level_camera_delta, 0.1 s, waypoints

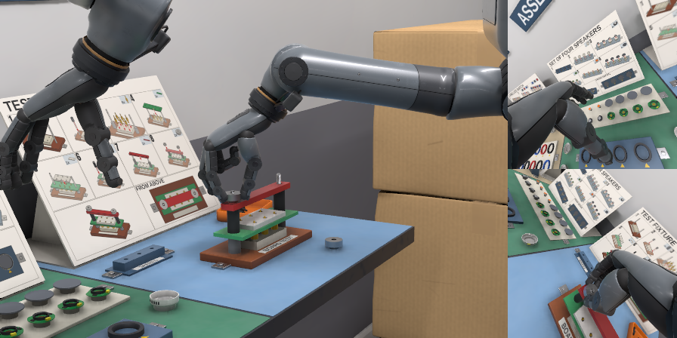R -45 304 1282, -1 100 0, -100 -1 5, 19, tips 13 25 123, 24 58 125, 6 62 125, -13 42 57. L -228 203 961, 0 100 0, 98 0 -22, 96, tips 17 13 122, 29 -106 123, 6 -107 125, -18 -107 121. Camera 419, -1 20 98, 100 3 0

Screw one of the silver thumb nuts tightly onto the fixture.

R502500500500513499486t510535486i498480491m500479489r500500500 L501500500500499500500
